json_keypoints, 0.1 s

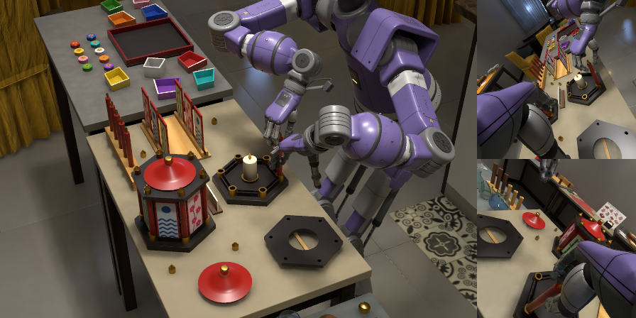R 336 110 125, 3 0 -100, 94 35 3, 28, tips 14 25 124, 24 68 125, 6 69 126, -10 40 65. L 415 364 223, 1 0 -100, -36 93 0, 96, tips 15 12 123, 21 -106 124, 4 -106 125, -13 -107 122. Base. Camera 1036 1502 1270, -30 -73 -61, -92 39 -2
{"right": {"points": [332.3, 109.8, 244.8, 313.4, 101.7, 124.1, 358.6, 118.6, 125.6], "thumb": [14.5, 25.1, 124.2], "index": [23.7, 68.2, 125.1], "middle": [6.1, 68.6, 125.6], "ring": [-10.0, 40.4, 65.4]}, "left": {"points": [414.6, 364.1, 342.8, 394.7, 418.3, 222.7, 435.9, 309.9, 223.0], "thumb": [15.0, 12.0, 123.1], "index": [21.1, -105.7, 124.2], "middle": [4.0, -106.2, 125.3], "ring": [-12.5, -106.9, 121.5]}, "base": [0.0, 0.0, 0.000]}

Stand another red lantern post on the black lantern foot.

{"right": {"points": [341.8, 103.9, 281.7, 323.0, 95.7, 161.0, 368.0, 112.5, 162.4], "thumb": [14.6, 25.0, 124.3], "index": [23.7, 67.4, 125.0], "middle": [6.1, 68.6, 125.5], "ring": [-9.9, 40.2, 65.4]}, "left": {"points": [414.4, 364.1, 342.6, 394.6, 418.2, 222.5, 435.8, 309.8, 222.8]}, "base": [-0.1, 0.1, 0.000]}
